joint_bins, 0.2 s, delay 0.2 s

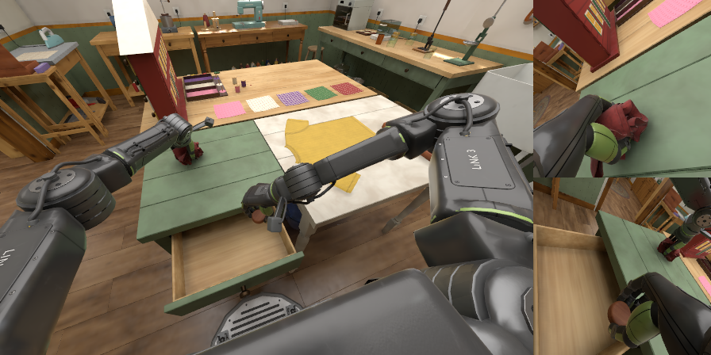R joints 99 47 -118 135 -133 46 -122, 358 -80 830, -1 0 -100, 67 74 -1, 35, tips 15 20 124, 21 70 125, 4 71 125, -12 64 122, -28 67 109. L joints 83 7 -94 41 56 -61 64, 709 103 817, -1 -1 -100, -95 -31 1, 16, tips 18 -40 119, 21 -69 124, 4 -73 124, -13 -77 122, -28 -78 109. Torso joints 342. Base. Head -18 49. Camera 98 -25 1308, 63 -20 -75, -30 -95 0

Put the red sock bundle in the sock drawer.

128 128 128 128 128 128 128 55 128 128 128 128 128 128 128 128 128 128 128 128 128 128 128 138 151 125 176 131 119 134 51 127 131 129 128 128 128 128 128 128 128 130 128 128 131 128 128 128 128 128 128 128
